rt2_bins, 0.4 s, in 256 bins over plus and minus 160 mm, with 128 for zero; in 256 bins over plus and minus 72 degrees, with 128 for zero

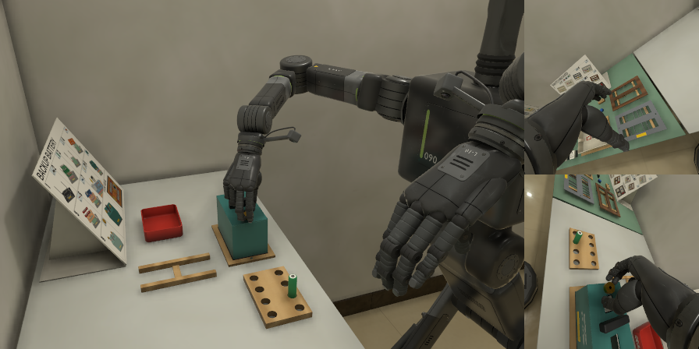R 411 -244 125, 0 -1 -100, 65 76 -1, 32, tips 15 23 124, 24 70 126, 7 70 125, -10 41 64, -21 39 59. L 418 282 340, 0 0 -100, -100 0 0, 96, tips 15 12 123, 21 -106 124, 4 -106 125, -13 -107 122, -28 -104 102. Base. Camera 751 561 627, -38 -82 -42, -91 42 0

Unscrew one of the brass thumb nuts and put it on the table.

0 128 128 128 128 128 72 171 128 128 128 128 128 128 128 128 128 128 127 129 128 128 128 128 128 128 128 128 128 0 128 128 128 128 128 128 128 128 128 128 128 128 128 128 128 128 128 128
